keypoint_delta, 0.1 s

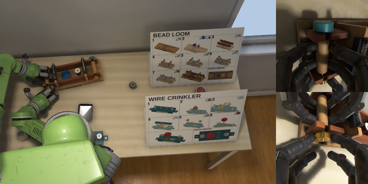R -429 1432 572, 23 63 74, 82 -53 20, 25, tips 18 -19 147, 18 23 147, -18 18 147, -18 -19 146. L -450 1422 643, 46 88 12, 86 -47 21, 15, tips 19 16 145, 18 -15 145, -18 -15 145, -18 16 145. Base. Camera 1469, 0 93 37, 100 0 0

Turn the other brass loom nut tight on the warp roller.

R494503499528485506497500499t500508496i500486495m500488495r500511495 L504502500480512495505497501t500480491i500527487m500527487r500469484 B500500500
